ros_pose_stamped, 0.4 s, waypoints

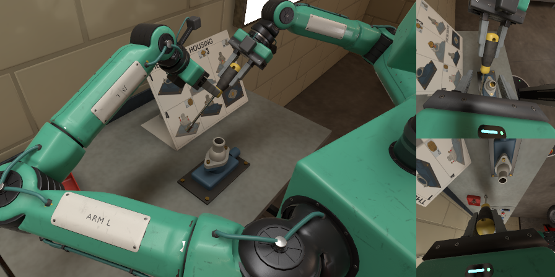R 531 -31 310, 1 70 -72, -95 -23 -23, 32. L 530 40 311, 0 -70 -72, -100 0 0, 60. Base. Camera -11 444 738, 58 -46 -67, -57 -82 6
right_pose: {position: {x: 0.5314, y: -0.0308, z: 0.3096}, orientation: {x: -0.754, y: 0.539, z: 0.216, w: 0.308}}
right_gripper: {position: 0.0318}
left_pose: {position: {x: 0.5298, y: 0.0395, z: 0.3111}, orientation: {x: 0.655, y: -0.654, z: 0.267, w: 0.266}}
left_gripper: {position: 0.0603}
base: {forward: 0.0000, left: 0.0000, turn_left: 0.000}

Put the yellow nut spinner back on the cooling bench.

right_pose: {position: {x: 0.5313, y: -0.0312, z: 0.3096}, orientation: {x: -0.761, y: 0.525, z: 0.214, w: 0.316}}
right_gripper: {position: 0.0000}
left_pose: {position: {x: 0.5323, y: 0.0013, z: 0.2801}, orientation: {x: 0.651, y: -0.653, z: 0.278, w: 0.268}}
